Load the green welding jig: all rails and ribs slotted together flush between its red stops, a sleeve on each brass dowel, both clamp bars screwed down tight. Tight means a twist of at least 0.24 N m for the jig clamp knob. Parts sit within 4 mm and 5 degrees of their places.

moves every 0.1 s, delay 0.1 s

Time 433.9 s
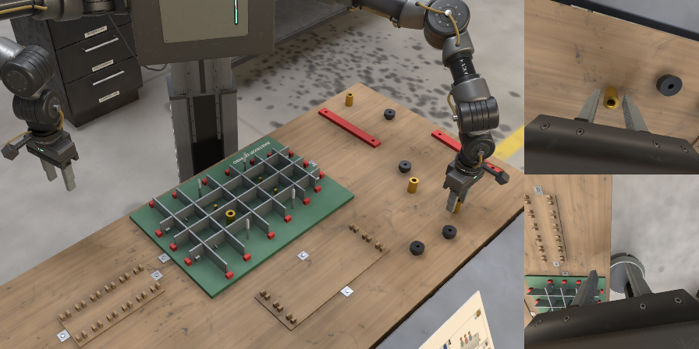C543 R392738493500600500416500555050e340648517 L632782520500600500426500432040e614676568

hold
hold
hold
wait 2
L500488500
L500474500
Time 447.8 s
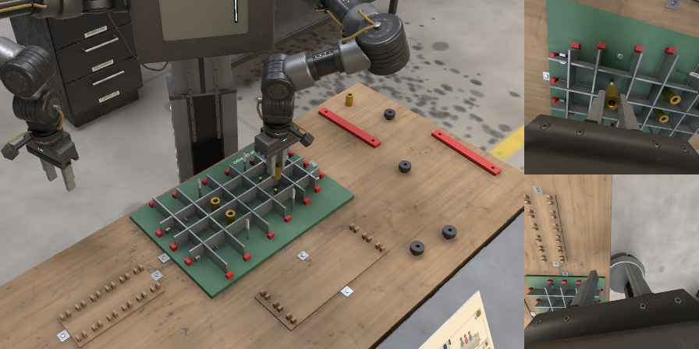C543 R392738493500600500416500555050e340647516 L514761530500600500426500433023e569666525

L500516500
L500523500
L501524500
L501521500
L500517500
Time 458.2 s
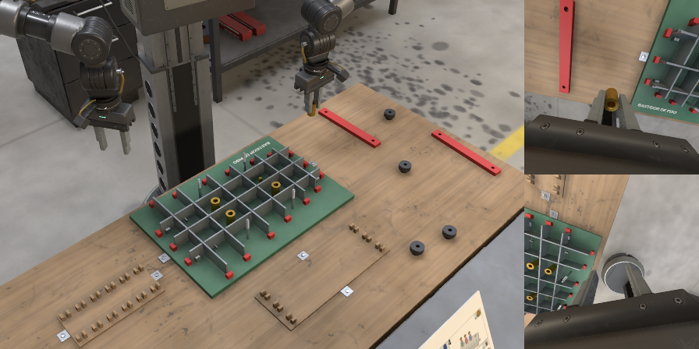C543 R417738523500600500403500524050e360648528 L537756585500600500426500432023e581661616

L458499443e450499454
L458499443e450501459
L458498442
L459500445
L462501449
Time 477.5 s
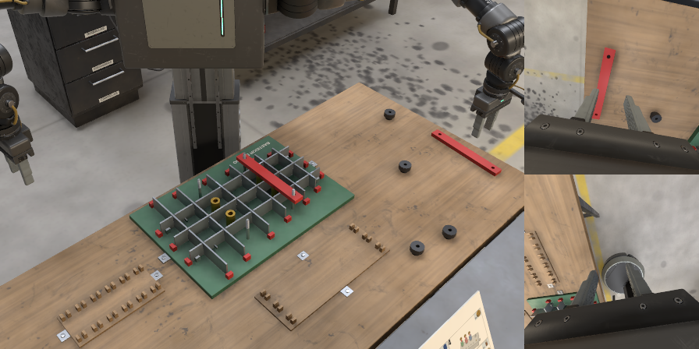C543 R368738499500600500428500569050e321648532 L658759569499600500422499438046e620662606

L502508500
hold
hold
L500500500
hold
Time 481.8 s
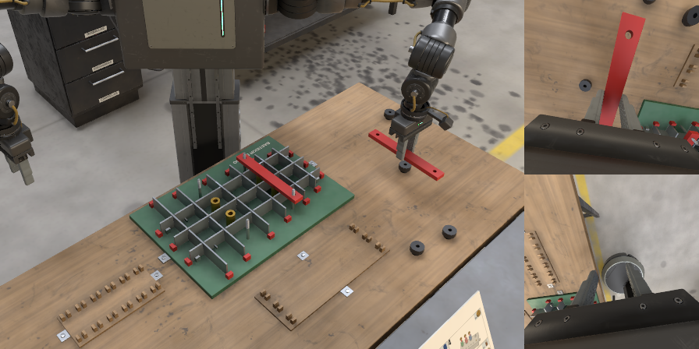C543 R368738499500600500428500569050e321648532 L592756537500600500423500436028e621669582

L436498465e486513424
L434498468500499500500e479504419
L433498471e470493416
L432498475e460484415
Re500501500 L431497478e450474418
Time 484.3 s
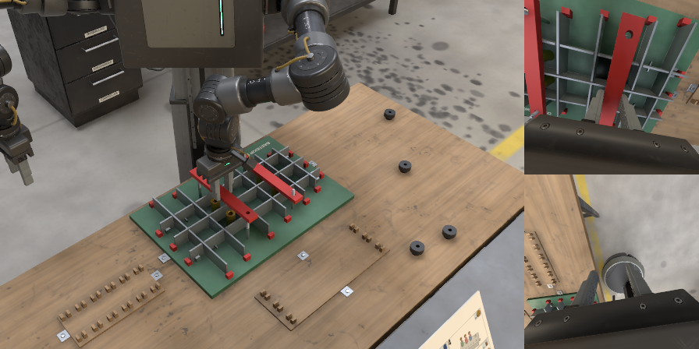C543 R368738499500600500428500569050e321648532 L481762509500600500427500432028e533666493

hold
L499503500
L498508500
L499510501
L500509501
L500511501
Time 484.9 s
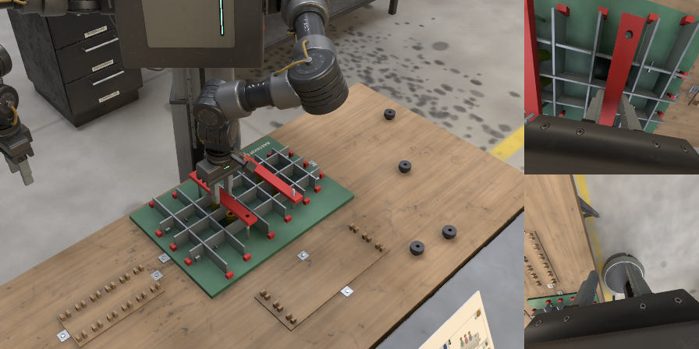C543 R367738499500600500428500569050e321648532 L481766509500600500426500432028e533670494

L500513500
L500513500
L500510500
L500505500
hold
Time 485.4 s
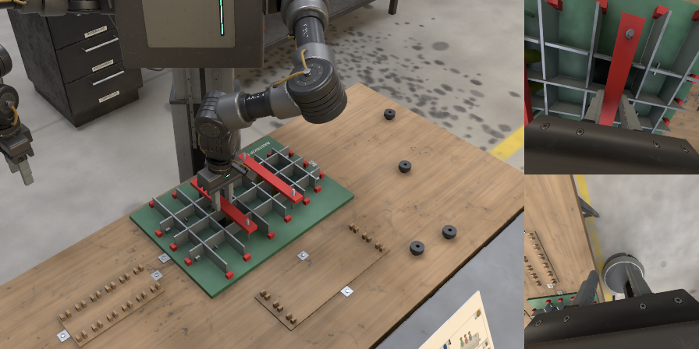C543 R368738499500600500428500569050e321648532 L481772509500600500426500432028e532675494

hold
L500501500500500500512
hold
hold
hold
hold
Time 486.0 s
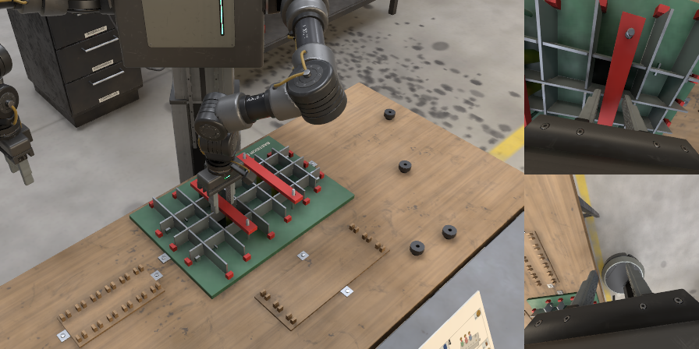C543 R368738499500600500428500569050e321648532 L481773509500600500426500432040e532675494

hold
L500493501
L500482501
L507468501
L520458502
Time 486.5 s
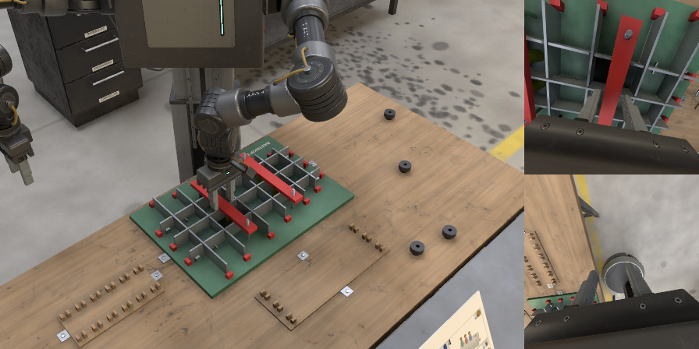C543 R367738499500600500428500569050e321648532 L481766509500600500426500432040e534670494

L539462503500500500510e540463505
L556480504e555479511
L568494505e568493518
L572500506e574500525
L571500506e575498532
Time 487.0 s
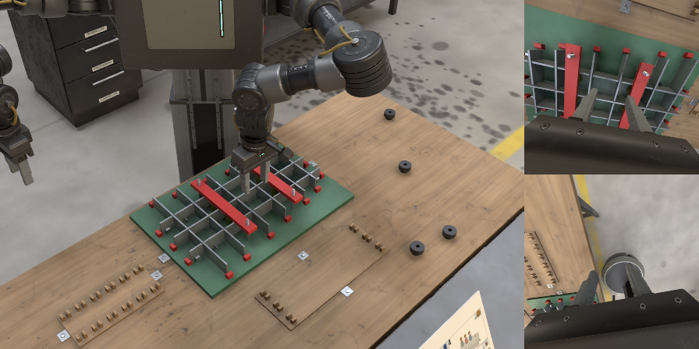C543 R368738499500600500428500569050e321649532 L508756511499600500426499432050e562661500

L570499506e572499539
L569500508e569500546
L570500511
L569501515
L568500519
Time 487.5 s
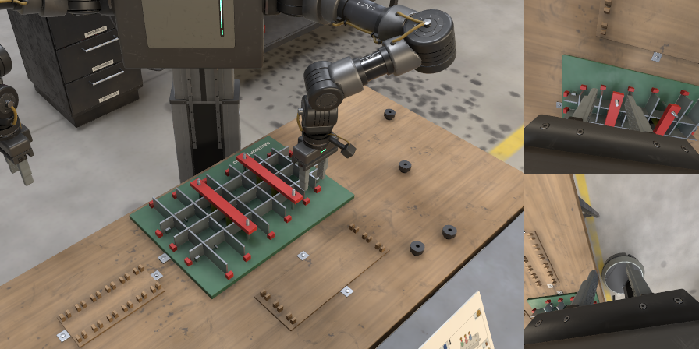C543 R368738499500600500428500569050e321648532 L543756516499600500426499433050e597661525

L566500525
L564499530
L561500535
L559500539
L556500542
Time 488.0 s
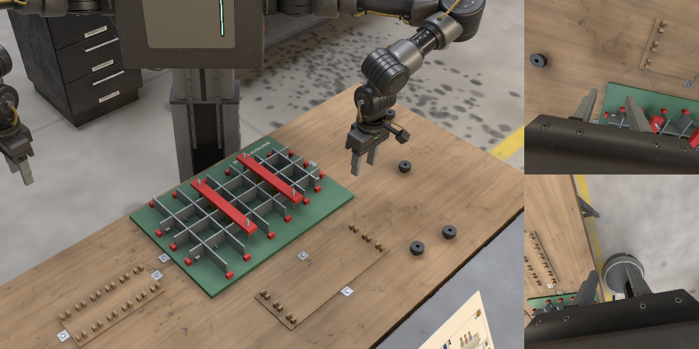C543 R368738499500600500428500569050e321648532 L575756531499600500426499433050e619666567

L553500546
L550501547e502513587
L548501546e495502575
L544504541e493488560
L534509531e494484539
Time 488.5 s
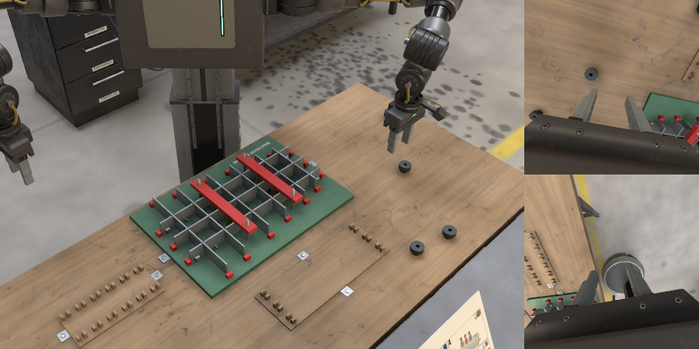C543 R368738499500600500428500569050e321648532 L600757554499600500426499432050e619669607

L522514520
L512514509
L504511503500500499500
hold
hold
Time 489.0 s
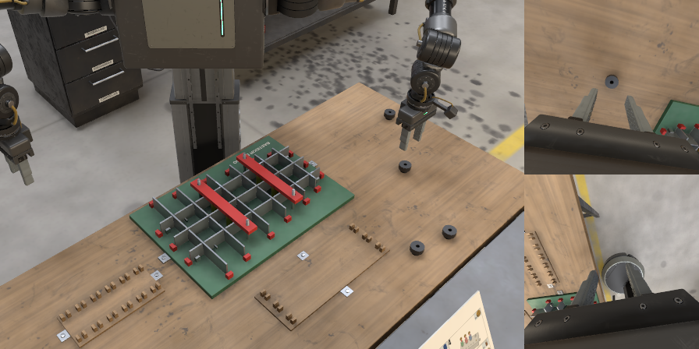C543 R368738499500600500428500569050e321648532 L606763560500600500426500433050e618666612

hold
hold
hold
L500512499
L500524499
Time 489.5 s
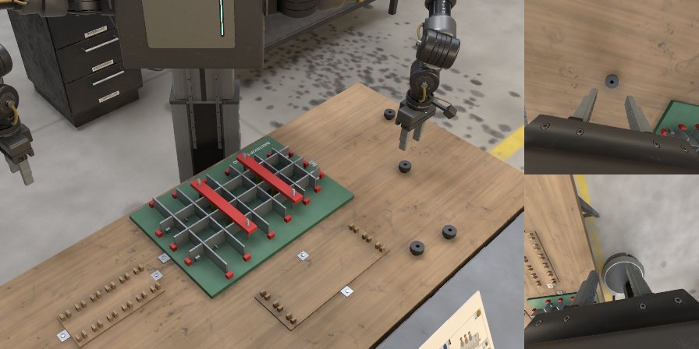C543 R368738499500600500428500569050e321648532 L606764559500600500426500432050e618666612

L500535499
L501540499
L501538500
L501530500
L500521501
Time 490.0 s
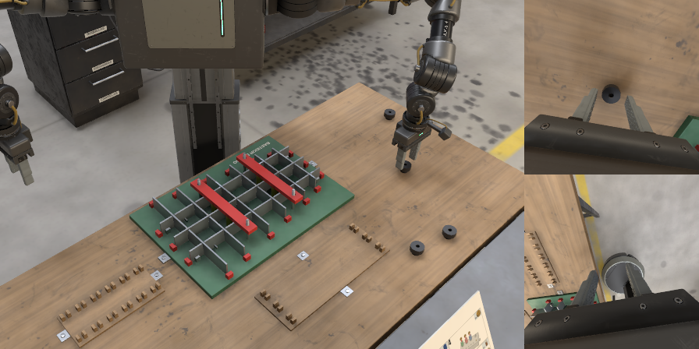C543 R368738499500600500428500569050e321648532 L606782559500600500426500432050e621669600

L499514501
L499507500
hold
L500500500
L500500501500500500460
L500500501500500500460
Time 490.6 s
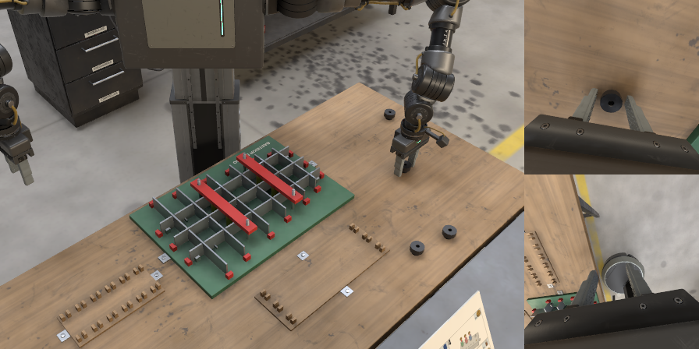C543 R368738499500600500428500569050e321648532 L606785559500600500426500433050e621669597

L500500500500500500460
L500500500500500500460
L500500500500500500490
L500500500500500500490
L500500500500500500490
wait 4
L500489500
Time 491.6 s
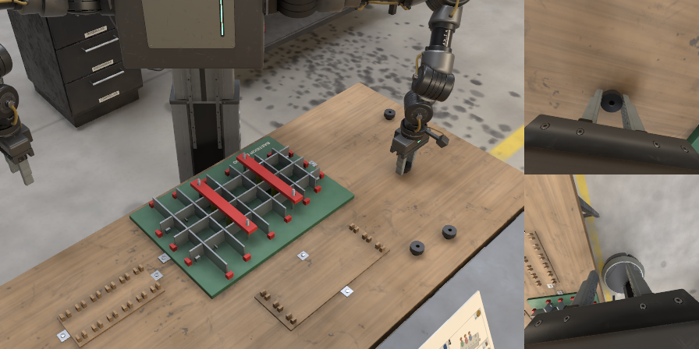C543 R368738499500600500428500569050e321648532 L606786559500600500426500433033e621669597

L500475500
L500456500
L498443499
L490441491
L480447481
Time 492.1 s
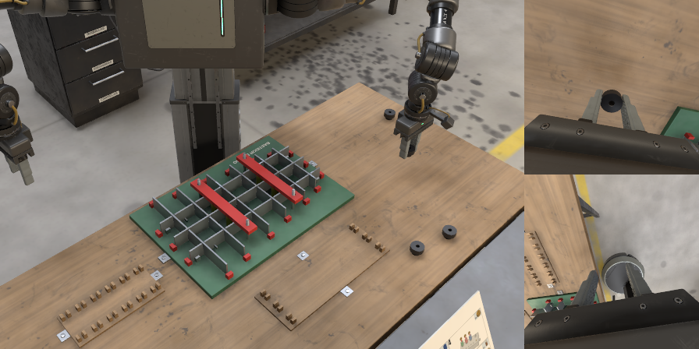C543 R368738499500600500428500569050e321648532 L604764558500600499426500432033e619665609

L467467468
L457486458
L450496452
L450498452
L450497453
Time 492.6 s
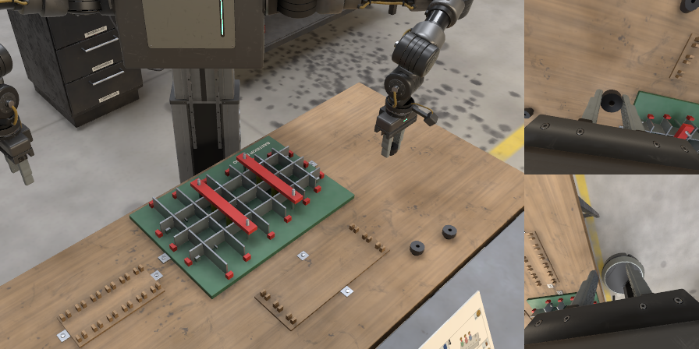C543 R368738499500600500428500569050e321648532 L584755538500600500426501433033e621668581

L449497454500500501500e485507420
L448497455e478496419
L447497456e471484419
Re500501500 L445497460e462475422
L442496466e453472426
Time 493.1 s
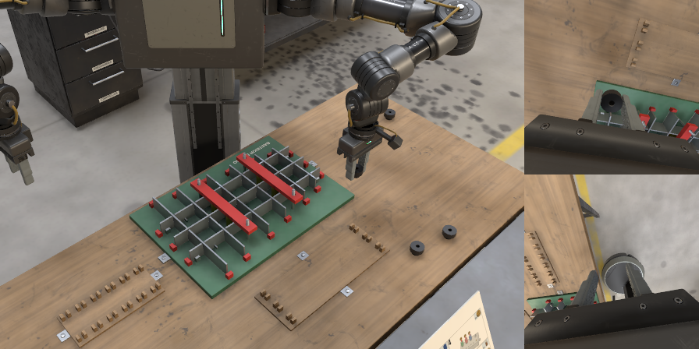C543 R368738499500600500428500569050e321648532 L558754516500600500426500432033e609665541

L438496475e447478432
L436496483e446488441
L433496492e441493446
L433496500
L432497508
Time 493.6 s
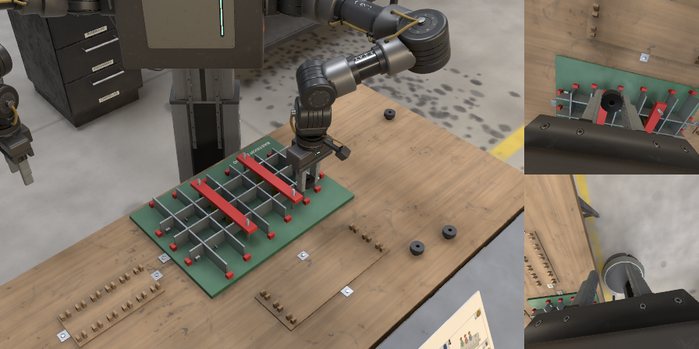C543 R368738499500600500428500569050e321648532 L526752508500600500426500432033e580658511

L433497515e430496462
L434497520e420487468
L436497522e419487475
L437497522e421492483
L436496522e422499490
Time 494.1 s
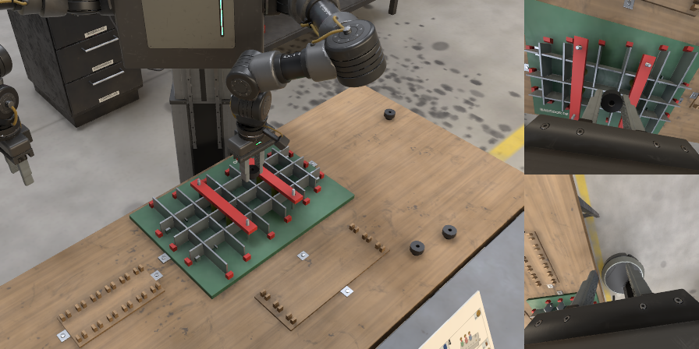C543 R367738499500600500428500569050e321648532 L493751517500600500426500433033e542654495

L439497521e427500496
L442499521
L452504517
L464509513
L480512507
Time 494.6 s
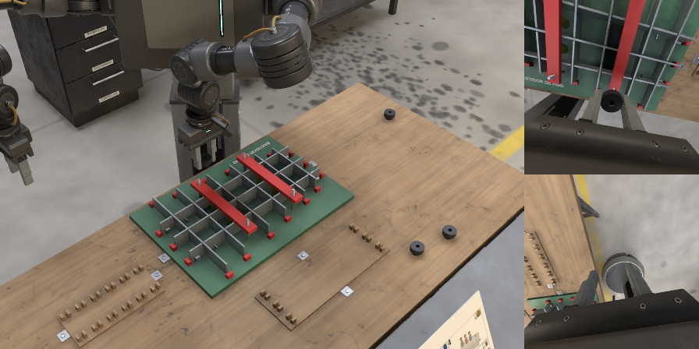C543 R367738499500600500428500569050e321649532 L466752526500600500426500432033e511656495

L492511503
L499508501
hold
L501500500
hold
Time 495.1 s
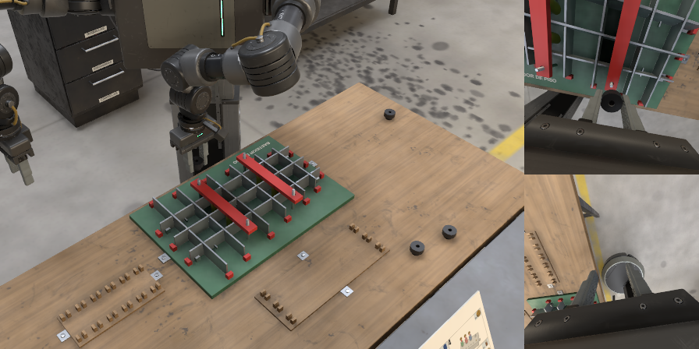C543 R368738499500600500428500569050e321649532 L464755527500600500426500432033e509659495

hold
hold
L501508500
L501517500
L501523500
L501522499
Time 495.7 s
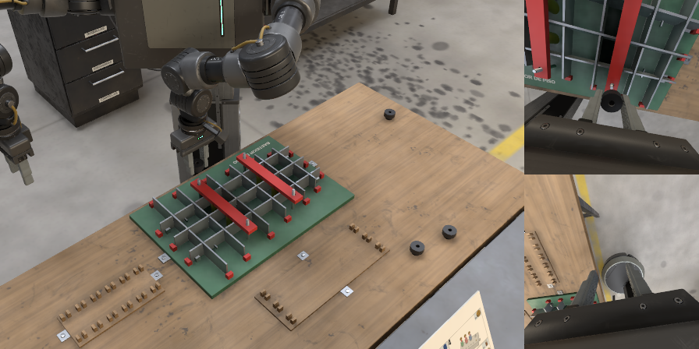C543 R368738499500600500428500569050e321649532 L465759527500600500426500433033e509664495

L500518500
L500514500
L500511500
L500509500
hold
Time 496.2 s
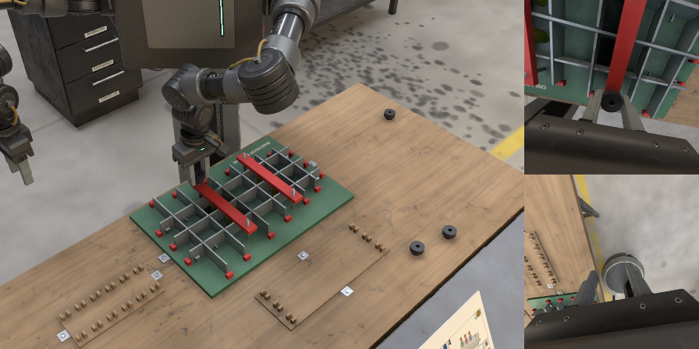C543 R368738499500600500428500569050e321649532 L465767527500600500426500433033e508671495

L500501500
hold
hold
L500501500500500500511
hold
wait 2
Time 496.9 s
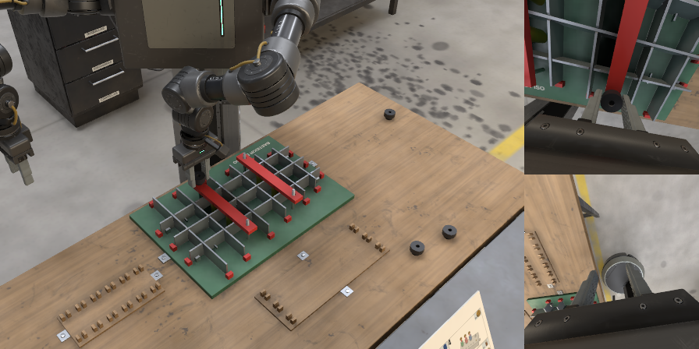C543 R368738499500600500428500569050e321649532 L465768527500600500426500433044e508671495

L501493500
L501482500
L513473497500500500506e512472498
L533470494
L553476490
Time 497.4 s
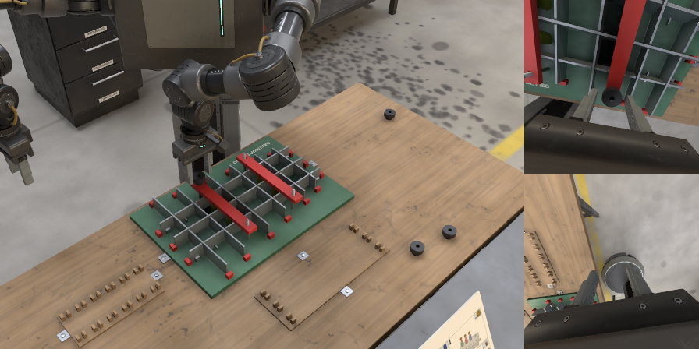C543 R367738499500600500428500569050e321649532 L468761526500600500426500433050e514662494

L566488488
L570498488
L571501488
L570500487e582498519
L570500488e582495527
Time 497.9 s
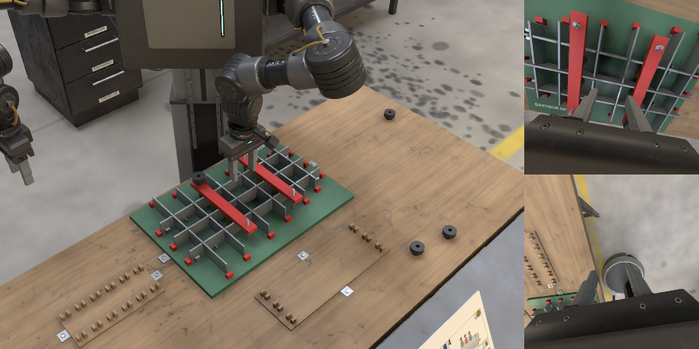C543 R368738499500600500428500569050e321649532 L501756520499600500426500433050e553659497

L570499488e582497536
L570500488e580499544
L570501487e575500551
L570500487e566499555
L570499487e557500557
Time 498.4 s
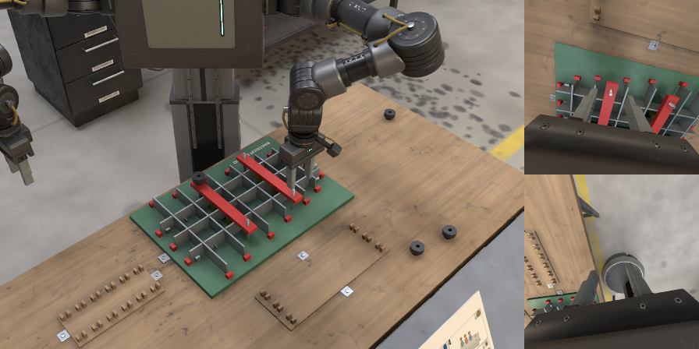C543 R368738499500600500428500569050e321649532 L536756514499600501426500433050e593658520

L569499487499500499500e548500556
L569500487e540503554
L571500487e531504549
L571500487e524504543
L569500487e517503534
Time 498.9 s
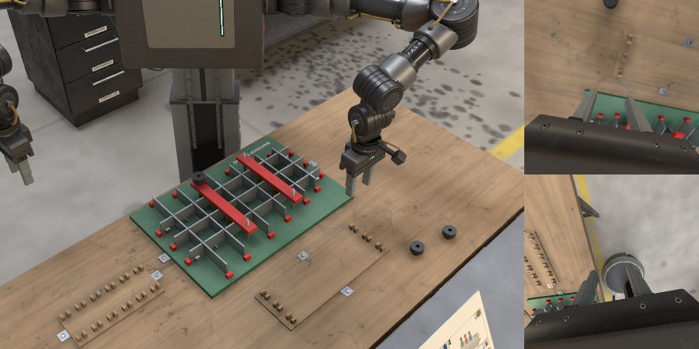C543 R368738499500600500428500569050e321649532 L571756508500600500426500432050e611659546

L570500487e512504527
L570500487e508502519
L568500487e505504512
L568500486e502506504
L560504488
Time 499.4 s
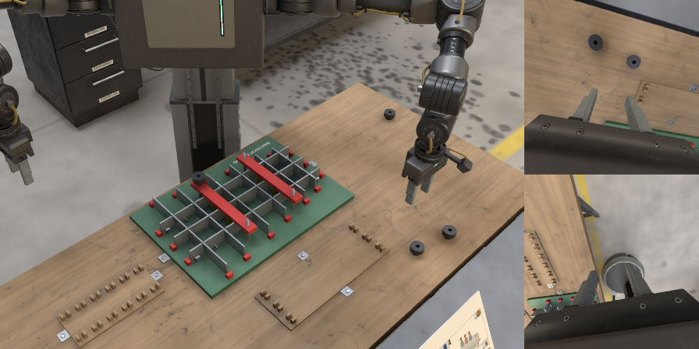C543 R368738499500600500428500569050e321649532 L606756502499600500426499432050e616662556

L547510490
L531514493
L514514496
L503510498
L500506499
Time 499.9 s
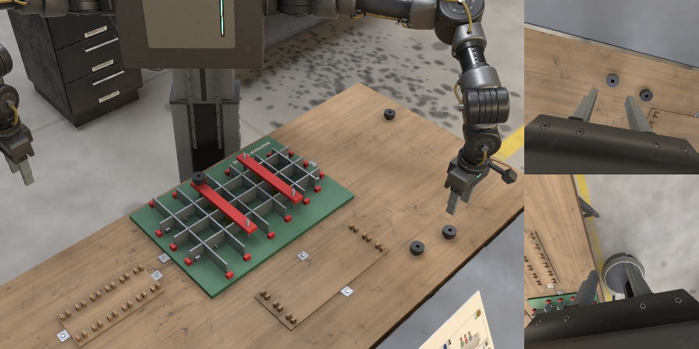C543 R368738499500600500428500569050e321649532 L623762498500600500426500433050e614664552

hold
hold
L499500500
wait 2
L499510500
L499523500
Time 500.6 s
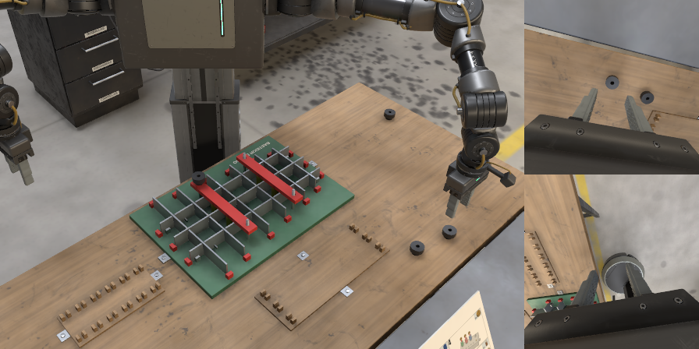C543 R368738499500600500428500569050e321648532 L623763498500600500426500433050e614665552

L499536500
L499540499
L500538499
L500530499
L500521500
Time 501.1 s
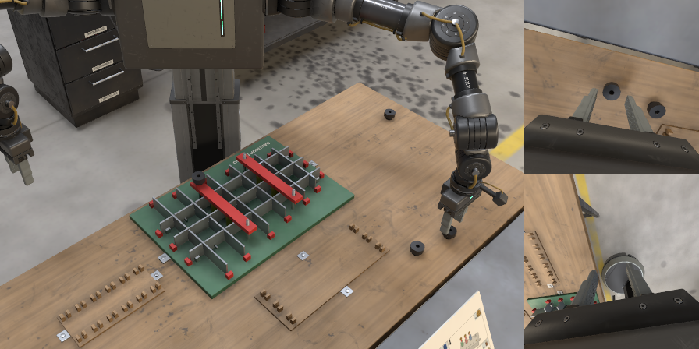C543 R368738499500600500428500569050e321648532 L623780498500600500426500433050e611674546

L499515500
hold
L500502500
L500500500
L500500500500500500460
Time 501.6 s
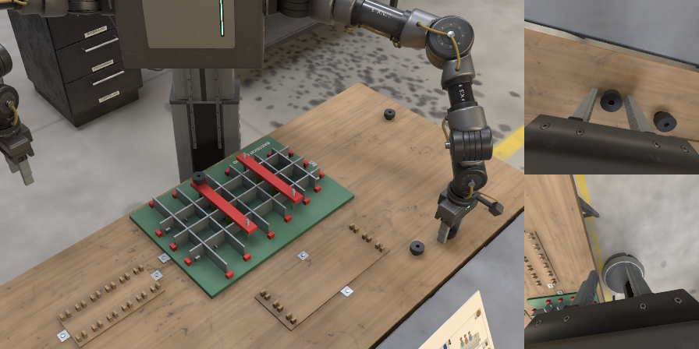C543 R368738499500600500428500569050e321649532 L623785498500600500426500432050e610676544

L500500500500500500460
L500500500500500500460
L500500501500500500460
L500500501500500500467
L500500500
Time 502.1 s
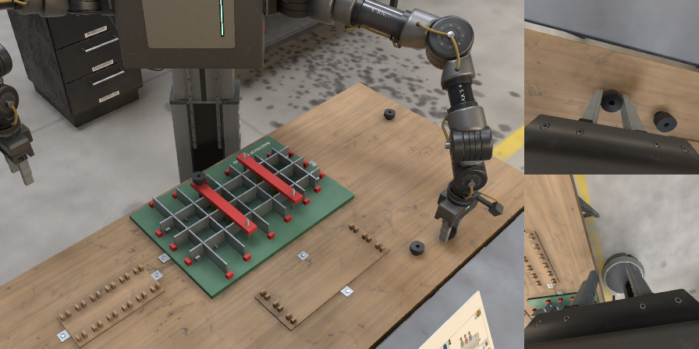C543 R368738499500600500428500569050e321649532 L623785498500600500426500433032e610676544

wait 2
L500488500
L500474500
L500454500
L497442501
L485439500
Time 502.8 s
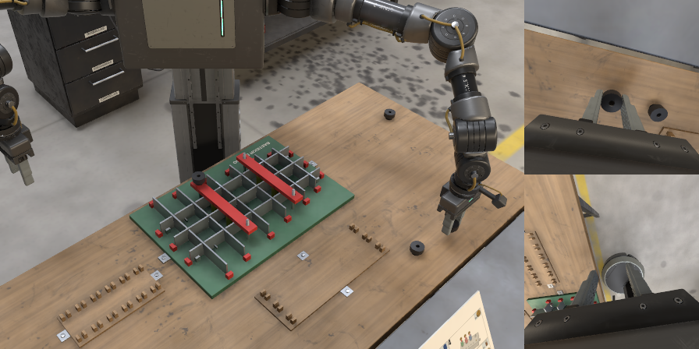C543 R368738499500600500428500569050e321648532 L623773498500600499426500432032e613668550

L468449499
L450468498
L437485497e495489490
L430495497
L430496497
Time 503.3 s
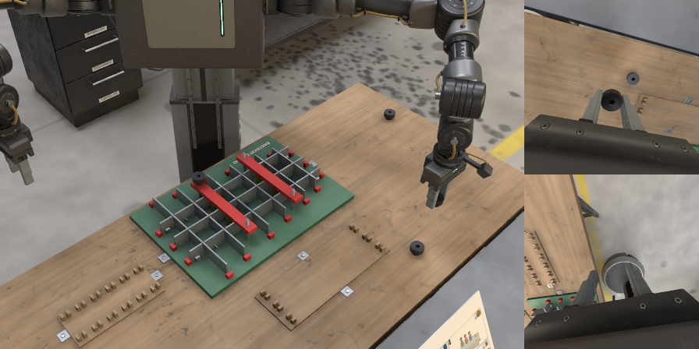C543 R368738499500600500428500569050e321648532 L602755497501600499426500433032e613661550

L429497498
L428496497
L429497498e476496461
L429496497e470494457
L430496497e468495457
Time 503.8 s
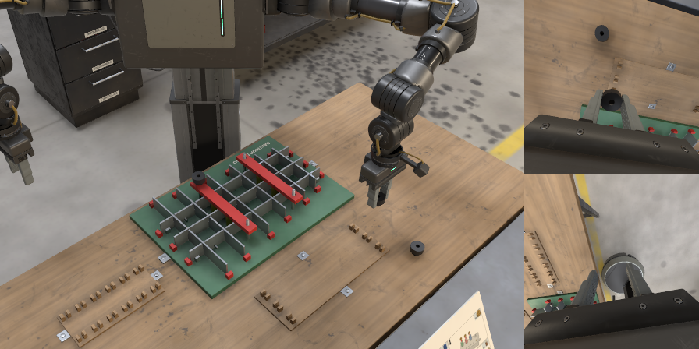C543 R368738499500600500428500569050e321649532 L567753495501600500426500432032e603660533

L430496497e462497455
L429497498e455496454
L429497498
L431496497
L430495497e441492462
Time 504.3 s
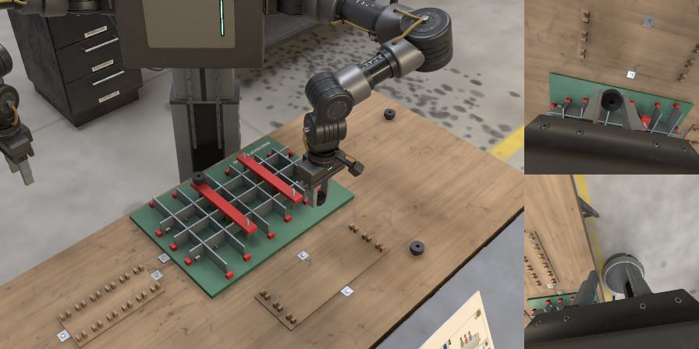C543 R368738499500600500428500569050e321648532 L531751494500600500426500432032e580658510

L433496498e439487467
L436497498e439490472
L448503499e451501480
L461509499e463508487
L478512499e477510493
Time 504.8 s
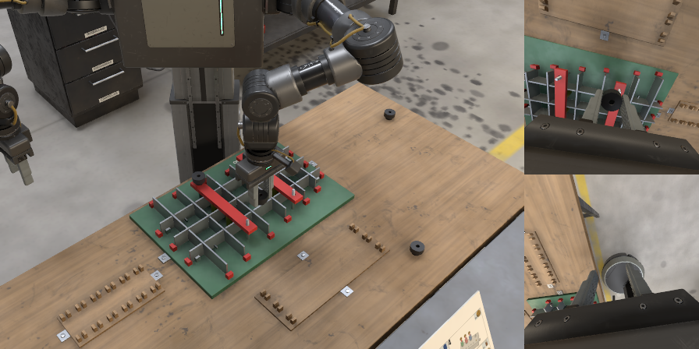C543 R367738499500600500428500569050e321648532 L501751493501600500426501432032e553656498

L491511499
L498507500
hold
hold
hold
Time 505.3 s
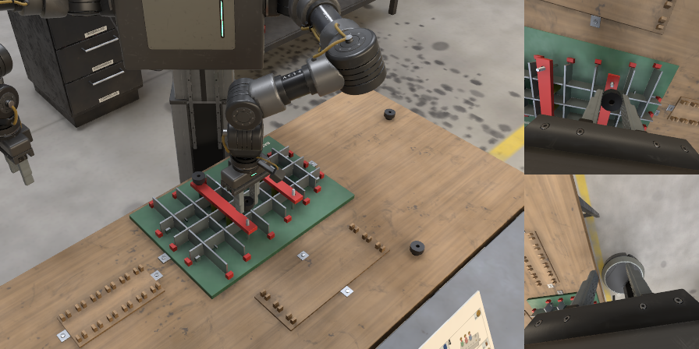C543 R368738499500600500428500569050e321649532 L497755493500600500426500432032e551659497

hold
L501508499
L501516499
L501521499
L501520499
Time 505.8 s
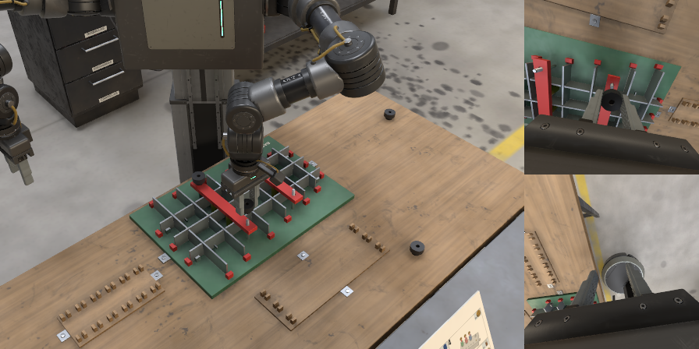C543 R368738499500600500428500569050e321649532 L497759492500600500426500432032e550663496

L501517500
L500513500
L500510500
L500509500
hold
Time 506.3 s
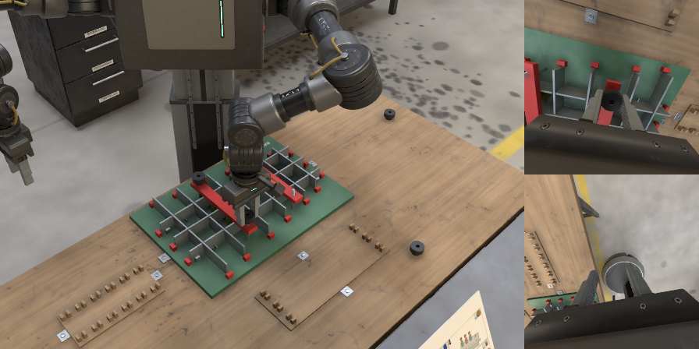C543 R368738499500600500428500569050e321649532 L497766492500600500426500433032e550668496

hold
L500502500500500500512
hold
L500501500
hold
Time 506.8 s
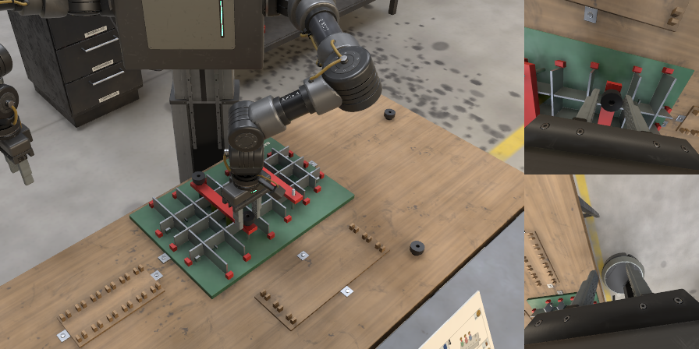C543 R367738499500600500428500569050e321649532 L497768492500600500426500433044e550669496

L500497501
L501488501
L506477500500500500506
L524472498e525476508
L545475497e543476515
